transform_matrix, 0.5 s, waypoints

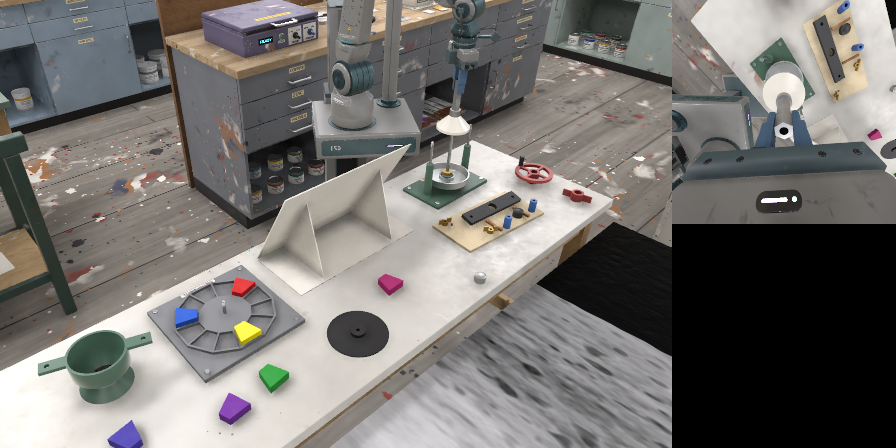R 307 281 339, 0 0 -100, 99 11 0, 21. Base. Camera 1821 -207 952, -81 7 -58, 9 100 0
matrix: -0.113 0.994 -0.002 0.307 0.994 0.113 0.000 0.281 0.000 -0.002 -1.000 0.339; gripper: 0.021
base: 0.000 0.000 0.000

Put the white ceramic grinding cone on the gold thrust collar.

matrix: -0.113 0.994 -0.002 0.308 0.994 0.113 0.000 0.281 0.000 -0.002 -1.000 0.247; gripper: 0.000
